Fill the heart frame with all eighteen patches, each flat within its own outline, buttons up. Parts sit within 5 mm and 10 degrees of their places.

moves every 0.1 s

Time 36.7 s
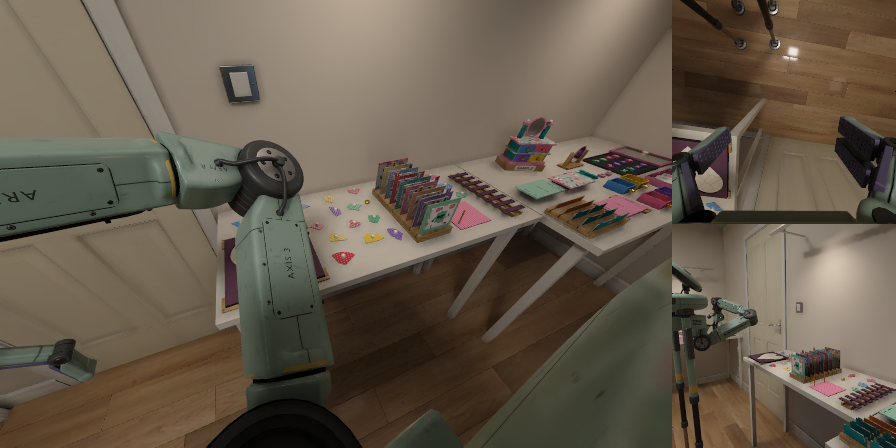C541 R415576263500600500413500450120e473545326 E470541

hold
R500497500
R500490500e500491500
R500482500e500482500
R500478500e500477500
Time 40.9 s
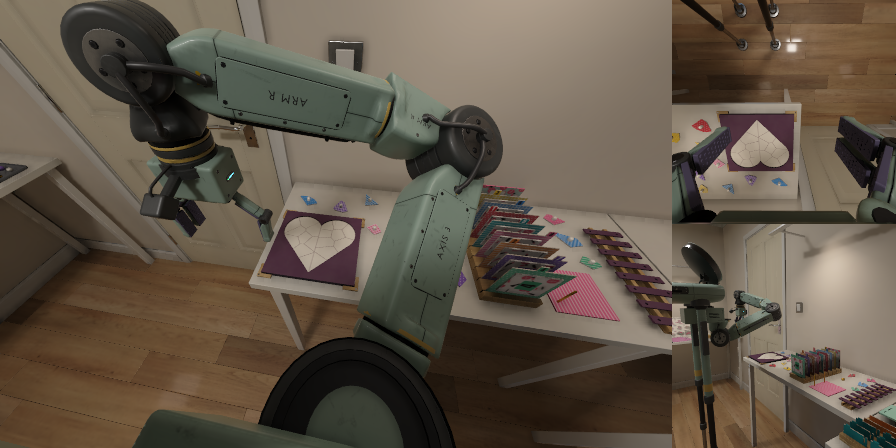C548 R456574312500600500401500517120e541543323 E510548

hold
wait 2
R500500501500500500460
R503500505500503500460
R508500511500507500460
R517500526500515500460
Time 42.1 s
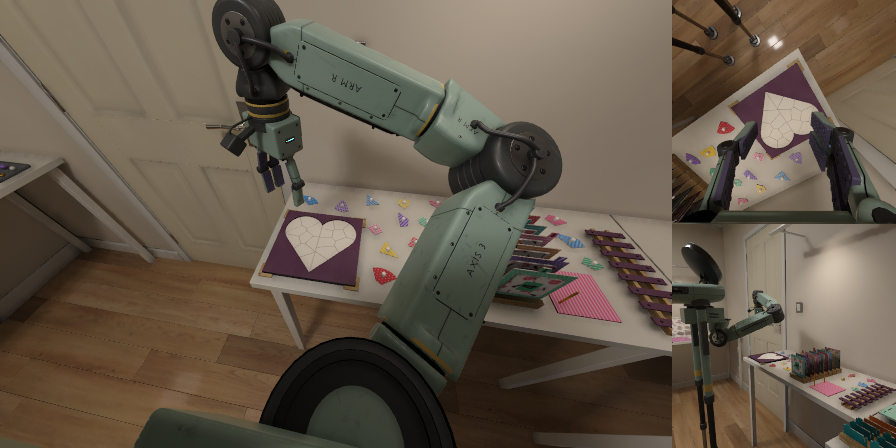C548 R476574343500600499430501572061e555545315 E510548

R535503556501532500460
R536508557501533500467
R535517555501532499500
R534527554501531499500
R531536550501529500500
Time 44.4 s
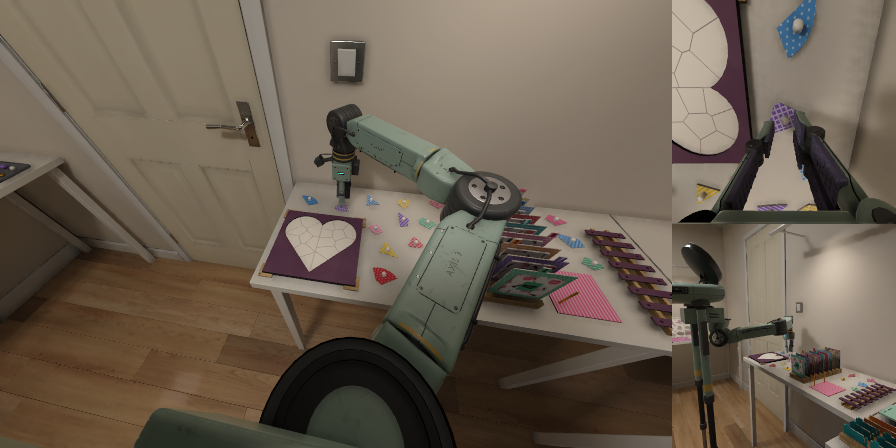C548 R505624392500600500517500598024e559567319 E510548

R500517500
R500510499
R501504500
hold
R500500500
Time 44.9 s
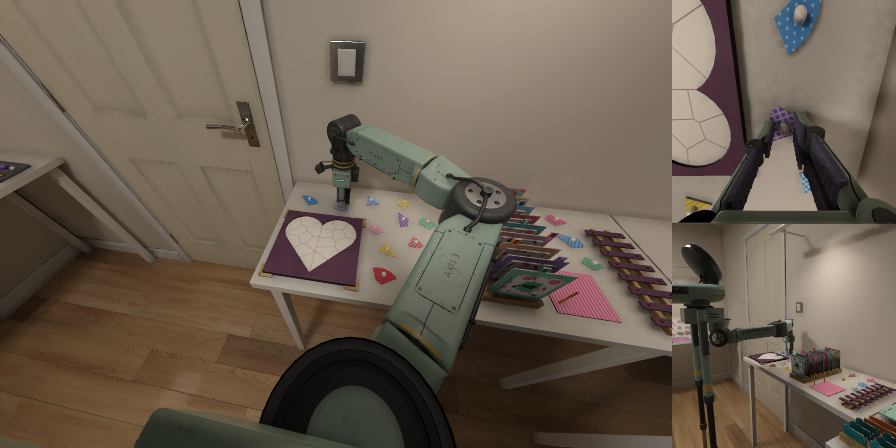C548 R505629391500600500517500598024e559569319 E510548

hold
hold
hold
R500500500500500500483
hold
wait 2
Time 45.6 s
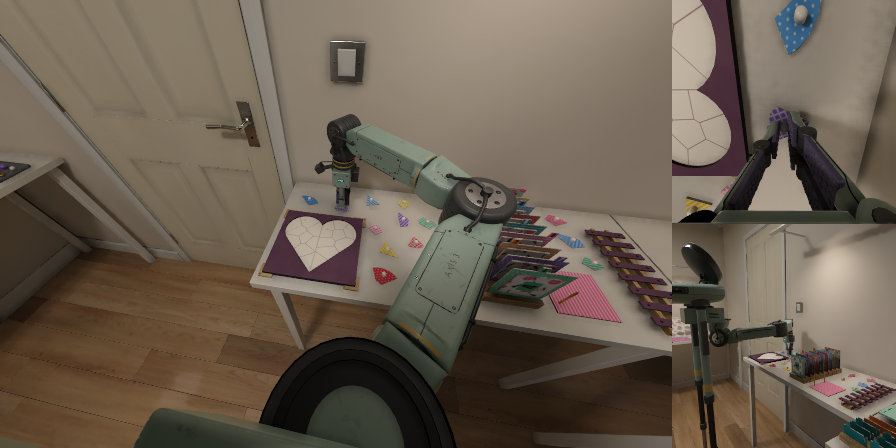C548 R505629391500600500517500598010e559569319 E510548

hold
hold
R499497499500501500496
R498490497
R490481488501504500500
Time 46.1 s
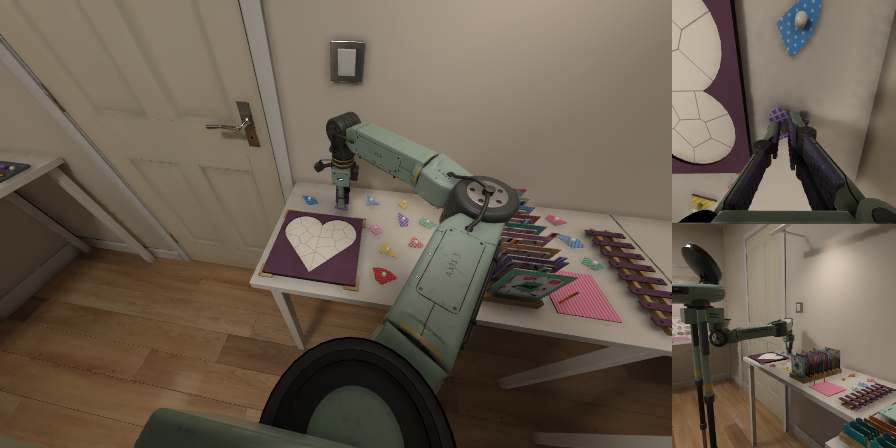C548 R505626390500600500519500598010e559568319 E510548

R479472474500510500500
R469474461500515500500
R463486453499518500500
R463496454499517500500
R470500463499514500500
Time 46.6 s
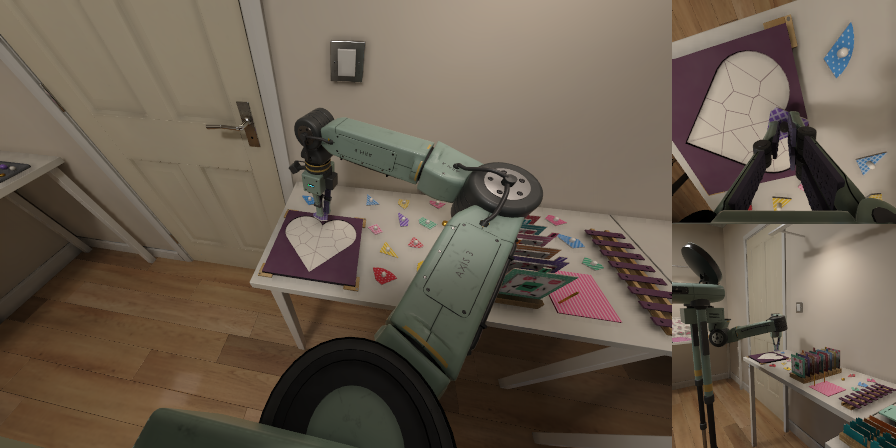C548 R488618369501600501545499589010e561560316 E510548

R479505475499510501500
R490513488
R497516497
R500513500
R500508500
